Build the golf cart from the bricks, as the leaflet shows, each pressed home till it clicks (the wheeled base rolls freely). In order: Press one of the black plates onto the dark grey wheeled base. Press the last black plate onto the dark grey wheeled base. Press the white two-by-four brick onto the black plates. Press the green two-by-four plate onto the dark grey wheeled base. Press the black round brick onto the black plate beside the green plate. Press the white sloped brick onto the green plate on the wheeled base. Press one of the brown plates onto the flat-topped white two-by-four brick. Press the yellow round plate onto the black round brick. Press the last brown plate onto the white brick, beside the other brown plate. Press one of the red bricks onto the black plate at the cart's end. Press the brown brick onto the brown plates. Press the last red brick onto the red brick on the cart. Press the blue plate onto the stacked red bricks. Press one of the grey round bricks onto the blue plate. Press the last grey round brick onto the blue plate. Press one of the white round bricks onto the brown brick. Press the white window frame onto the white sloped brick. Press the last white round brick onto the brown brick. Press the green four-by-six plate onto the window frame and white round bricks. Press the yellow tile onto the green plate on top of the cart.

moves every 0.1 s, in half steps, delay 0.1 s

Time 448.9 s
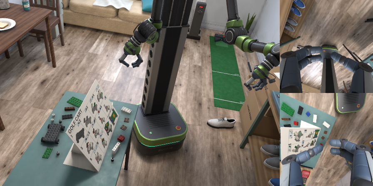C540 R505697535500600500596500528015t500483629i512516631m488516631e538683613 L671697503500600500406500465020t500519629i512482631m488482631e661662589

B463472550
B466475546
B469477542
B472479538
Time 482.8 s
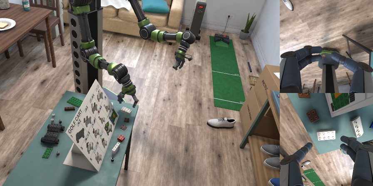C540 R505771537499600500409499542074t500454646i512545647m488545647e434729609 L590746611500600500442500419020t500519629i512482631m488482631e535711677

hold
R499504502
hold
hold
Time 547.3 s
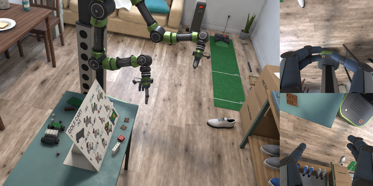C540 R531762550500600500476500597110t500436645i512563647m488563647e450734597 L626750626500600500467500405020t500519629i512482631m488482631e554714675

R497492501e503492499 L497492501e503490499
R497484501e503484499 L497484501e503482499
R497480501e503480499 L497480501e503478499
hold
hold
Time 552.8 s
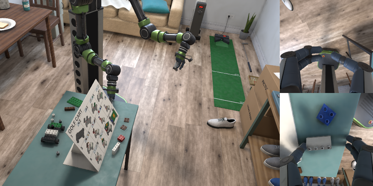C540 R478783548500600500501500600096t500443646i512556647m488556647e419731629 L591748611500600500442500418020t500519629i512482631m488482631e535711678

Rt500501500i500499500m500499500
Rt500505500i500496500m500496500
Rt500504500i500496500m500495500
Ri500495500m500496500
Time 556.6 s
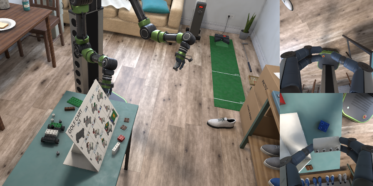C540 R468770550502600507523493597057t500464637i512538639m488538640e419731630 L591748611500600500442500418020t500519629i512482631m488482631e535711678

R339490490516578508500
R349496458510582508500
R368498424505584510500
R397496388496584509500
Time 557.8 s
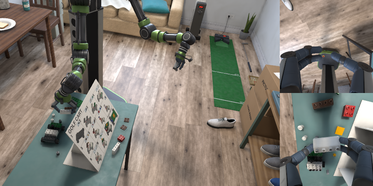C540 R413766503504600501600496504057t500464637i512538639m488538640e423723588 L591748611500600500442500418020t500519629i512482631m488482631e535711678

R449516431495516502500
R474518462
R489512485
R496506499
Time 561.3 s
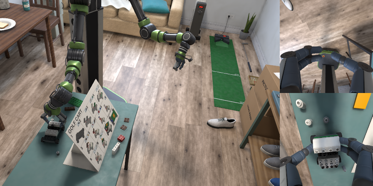C540 R403776489502600498600498490057t500464637i512537639m488538639e420715574 L591748611500600500442500418020t500519629i512482631m488482631e535711678

R501532509t500527490i500478495m500478495
hold
hold
hold
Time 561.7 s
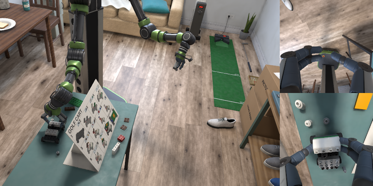C540 R403777489501600497600498490057t500464636i512537638m488538638e420715575 L591748611500600500442500418020t500519629i512482631m488482631e535711678

hold
R499512504t500514496i500488498m500488498
R498500499t500500501i500499500m500499500
R499496497t500499502i500501502m500501502
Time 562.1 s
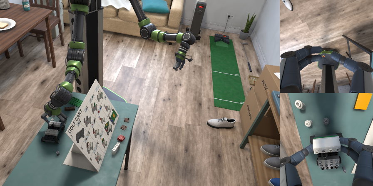C540 R403777489502600498600498490058t500463636i512538638m488538638e420715575 L591748611500600500442500418020t500519629i512482631m488482631e535711678

R499494497t500498505i500502505m500502505
R499492502t500497506i500501506m500503507
R499488504t500498505i500502505
R500478504t500498504i500501502m500501502
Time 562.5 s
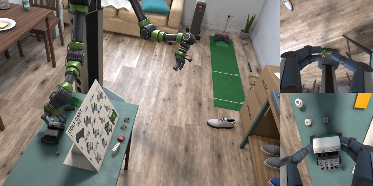C540 R403776488502600498600498490065t500459641i512541643m488542644e420715574 L591748611500600500442500418020t500519629i512482631m488482631e535711678

R499468502t500498502
R499460502i500501500
R499458502t500499500
R499468502
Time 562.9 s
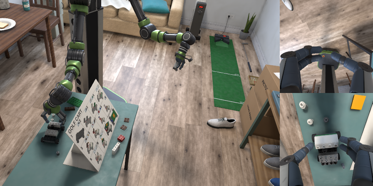C540 R403772489502600498600498490067t500457644i512542645m488542645e420715574 L591748611500600500442500418020t500519629i512482631m488482631e535711678

hold
hold
hold
hold
R500472500t500503494i500496494m500496494
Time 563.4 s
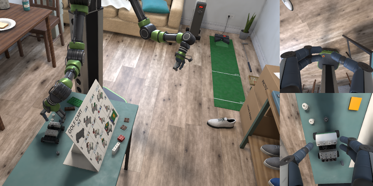C540 R403768489502600498600498490068t500457644i512542645m488542645e420715574 L591748611500600500442500418020t500519629i512482631m488482631e535711678

R499444491496498500500t500511486i500488486m500489486
R498408471484496503500t500511487m500489487
R495386451475494503500t500511491i500490491m500490491
R494366442471490504500t500510497i500491497m500491497
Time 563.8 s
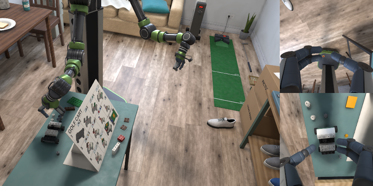C540 R403758485501600493600498492046t500467632i512531632m488531633e420714574 L591748611500600500442500418020t500519629i512482631m488482631e535711678

R495356445473488505500t500509499i500489499m500490499
R502350456474486505500t500507500i500494500m500494500
R515352467476486506500t500506497i500496498m500495498
R549368489477486504500t500503500i500497500m500497500
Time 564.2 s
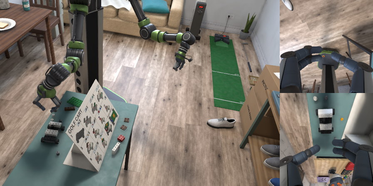C540 R402734475499597477600500499027t500477630i512521631m488522631e420711569 L591748611500600500442500418020t500519629i512482631m488482631e535711678

R585392513478484502500t500505500i500495500m500495500
R620430535483482500500
R639462546486482497500t500505498i500497499m500497499
R649484548491482496500t500512493i500491496m500491496
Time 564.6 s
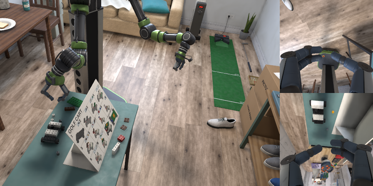C540 R417717477501594466600502508018t500482629i512517630m488517631e426711569 L591748611500600500442500418020t500519629i512482631m488482631e535711678

R651494542491480495500t500503498i500498499m500497499
R653496537494480493500t500506497i500495498m500494498
R655498531497480492500t500494504i500503502m500503502
R657498527498480493500i500503502
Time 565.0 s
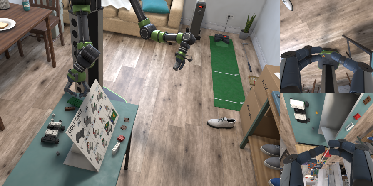C540 R444716483507592462598500520006t500489626i512512628m488512628e435714575 L591748611500600500442500418020t500519629i512482631m488482631e535711678

R655498526500480494500
R654498528500482494500
R655500531500482494500
R653502537500480494500
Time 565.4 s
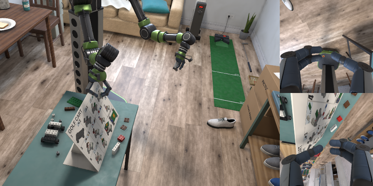C540 R471716487515592463595497530014t500484629i512515630m488515630e445713577 L591748611500600500442500418020t500519629i512482631m488482631e535711678

R653502541502480494500
R649504546502480494500
R646512549504480495500
R635536549504480495500
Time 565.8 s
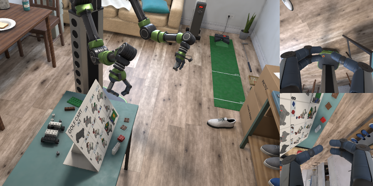C540 R497717494521591466591494541015t500483629i512515630m488515630e456710579 L591748611500600500442500418020t500519629i512482631m488482631e535711678

R616568548505482498500
R576604542507482505500
R533630536511482511500
R491642540518484520500
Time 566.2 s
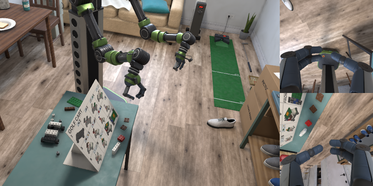C540 R516730501524593471586494550015t500483629i512515630m488515630e463709583 L591748611500600500442500418020t500519629i512482631m488482631e535711678

R465640547525486524500
R449632556531488531500
R443628560533488532500
R453628551528488528500
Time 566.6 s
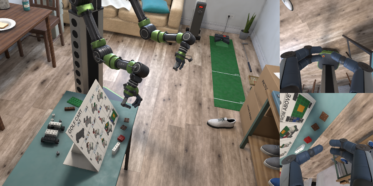C540 R512751508513598485583497556015t500483629i512515630m488515630e460713588 L591748611500600500442500418020t500519629i512482631m488482631e535711678

R467626537520488520500
R483610521511492511500
R492586510
R496554505
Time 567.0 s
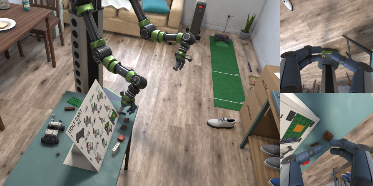C540 R505775516500600500579500562015t500483629i512515630m488515630e459714589 L591748611500600500442500418020t500519629i512482631m488482631e535711678

R499528502
R499510502
R499504502
hold
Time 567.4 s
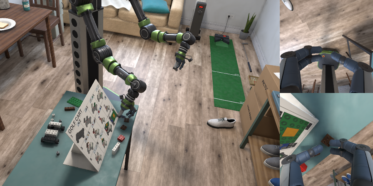C540 R505780516500600500579500562015t500483629i512515630m488515630e459714589 L591748611500600500442500418020t500519629i512482631m488482631e535711678

hold
hold
R499506502500498500500
R499516502500496500500
R499522504
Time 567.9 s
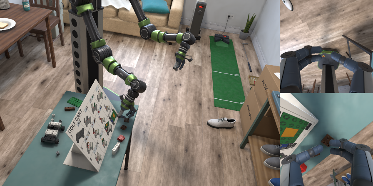C540 R505781516500600500578500562015t500483629i512515630m488515630e459714589 L591748611500600500442500418020t500519629i512482631m488482631e535711678

R499522502
R499518502
R499512502
R497508501
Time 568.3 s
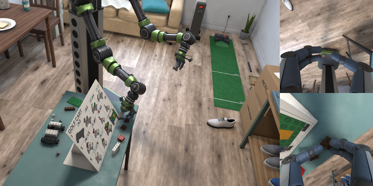C540 R505785516500600500577500563015t500483629i512515630m488515630e459714588 L591748611500600500442500418020t500519629i512482631m488482631e535711678

R497502501
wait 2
Rt500504500i500496500m500496500
hold
Rt500504500i500495500m500495500
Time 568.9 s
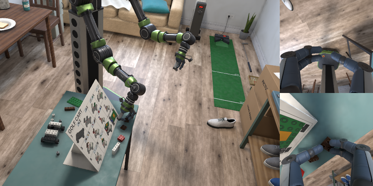C540 R505786516500600500577500563014t500484629i512515630m488515630e459714588 L591748611500600500442500418020t500519629i512482631m488482631e535711678

R499500502t500505500i500501500m500501500
Rt500502499i500498499m500498499
Rt500504498i500497498m500497498
Rt500504497i500494497m500494497
hold
Rt500505497
hold
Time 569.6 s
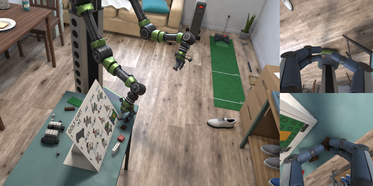C540 R505786516500600500577500563011t500486629i512514631m488514631e459714588 L591748611500600500442500418020t500519629i512482631m488482631e535711678

hold
R497472501
R499440497498500499500
R499398487492500499500
R500370477487500499500
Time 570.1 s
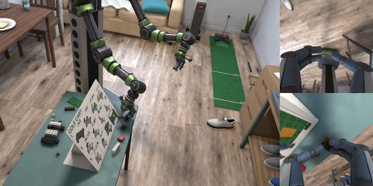C540 R505780515500600499577500563011t500486629i512514631m488514631e459714589 L591748611500600500442500418020t500519629i512482631m488482631e535711678

R501354468482500497500
R505346464480500497500
R509344460478500496500
R510344461478500496500
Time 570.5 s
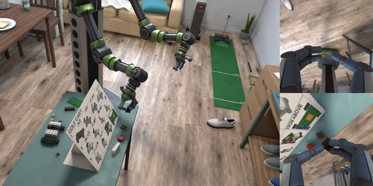C540 R506759510502599490577505563011t500486629i512514631m488514631e458714589 L591748611500600500442500418020t500519629i512482631m488482631e535711678

R505342464480500497500
R496344466482500497500
R471352463484500498500
R441368458487502501500
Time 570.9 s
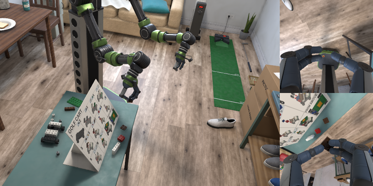C540 R507729503504597477578511562011t500486629i512514631m488514631e462710585 L591748611500600500442500418020t500519629i512482631m488482631e535711678

R404402449490502505500
R378436445492500505500
R359468444495500507500
R350486450499500508500
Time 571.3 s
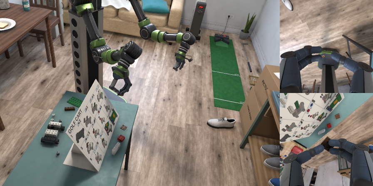C540 R490713494502596471578517561011t500486629i512514631m488514631e459708579 L591748611500600500442500418020t500519629i512482631m488482631e535711678

R346496455503500510500
R345500458505500510500
R345500458505500508500
R345502458507500505500
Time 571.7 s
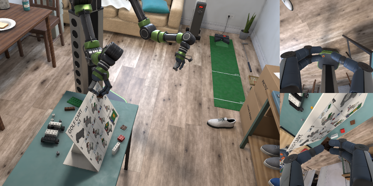C540 R467712486498596472577519561011t500486629i512514631m488514631e448711576 L591748611500600500442500418020t500519629i512482631m488482631e535711678

R345502456506500502500
R344502454506500502500
R344502454504500501500
R346504455506500500500
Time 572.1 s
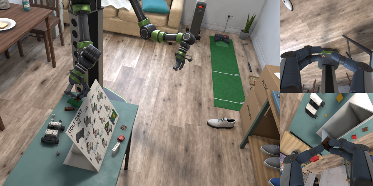C540 R437713478496597477576518562011t500486629i512514631m488514631e437711571 L591748611500600500442500418020t500519629i512482631m488482631e535711678

R346506455507500498500
R348512455509500499500
R358538463509500499500
R376568472511500500500
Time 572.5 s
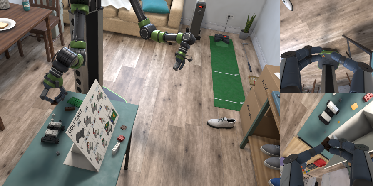C540 R411715469497598482576514563011t500486629i512514631m488514631e425708565 L591748611500600500442500418020t500519629i512482631m488482631e535711678

R414608491511500498500
R451634505511500498500
R484650520513500499500
R498654527513500499500
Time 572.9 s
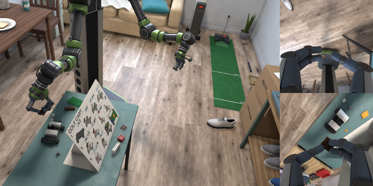C540 R397734467498599490576508564011t500486629i512514631m488514631e417708565 L591748611500600500442500418020t500519629i512482631m488482631e535711678

R504650529513500499500
R504642529511500498500
R502616522
R503590514504500500500
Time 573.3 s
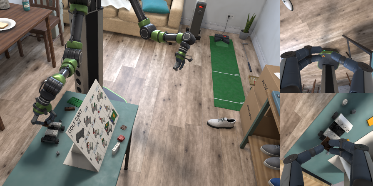C540 R397757471499600497576503565011t500486629i512514631m488514631e417712570 L591748611500600500442500418020t500519629i512482631m488482631e535711678

R502556507
R500530504
hold
R499502504
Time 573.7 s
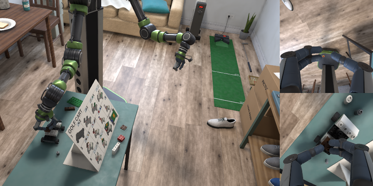C540 R397769473499600500576501565011t500486629i512514631m488514631e417712571 L591748611500600500442500418020t500519629i512482631m488482631e535711678

R499500502
R501500503
hold
hold
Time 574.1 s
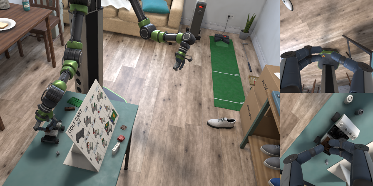C540 R397770473499600499576501565011t500486629i512514631m488514631e417712571 L591748611500600500442500418020t500519629i512482631m488482631e535711678

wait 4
R500496504
hold
hold
hold
R499498504499500502500
R499500504497500503500
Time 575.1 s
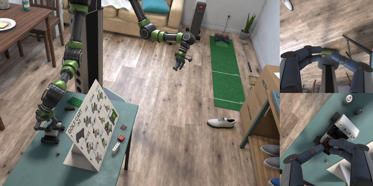C540 R397770473499600499576501565011t500486629i512514631m488514631e417713571 L591748611500600500442500418020t500519629i512482631m488482631e535711678

R499504504
R499508504
R499508504
R499506504
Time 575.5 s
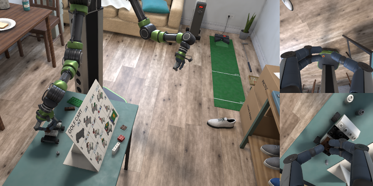C540 R397771473498600498576503565011t500486629i512514631m488514631e417713572 L591748611500600500442500418020t500519629i512482631m488482631e535711678

hold
R499500502
hold
hold
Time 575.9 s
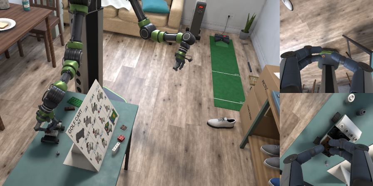C540 R397772473498600498576503565011t500486629i512514631m488514631e417713572 L591748611500600500442500418020t500519629i512482631m488482631e535711678

hold
hold
R499496502
R499492502
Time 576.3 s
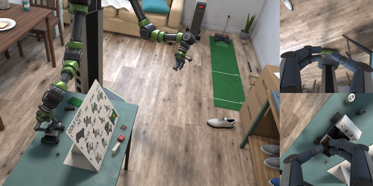C540 R397772473498600498576503565011t500486629i512514631m488514631e417713572 L591748611500600500442500418020t500519629i512482631m488482631e535711678

R499490502
hold
R499496502
R499500502
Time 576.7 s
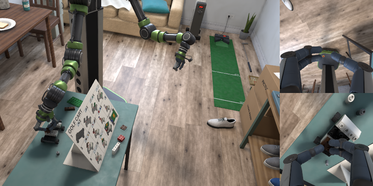C540 R397771473498600498576503565011t500486629i512514631m488514631e417713572 L591748611500600500442500418020t500519629i512482631m488482631e535711678

R499502502
R499504502
hold
hold
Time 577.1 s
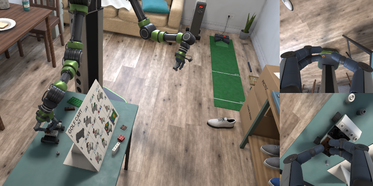C540 R397772473498600498576503565011t500486629i512514631m488514631e417713572 L591748611500600500442500418020t500519629i512482631m488482631e535711678

hold
hold
hold
R500504504t500510494i500491496m500491496
R500508504t500517488i500486492m500486492
